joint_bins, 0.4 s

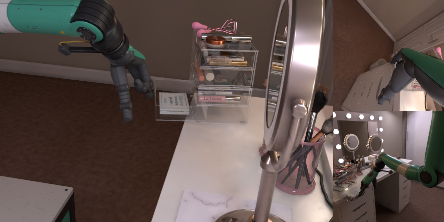R joints 14 -2 98 39 -84 -102, 535 20 32, 31 -5 -95, 15 99 0, 84, tips 22 -13 152, 22 128 153, 8 54 93. Camera 757 -874 469, -15 88 -45, 98 19 5

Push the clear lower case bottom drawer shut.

118 148 105 126 137 134 182 128 128 128 128 129 128 128 128 128
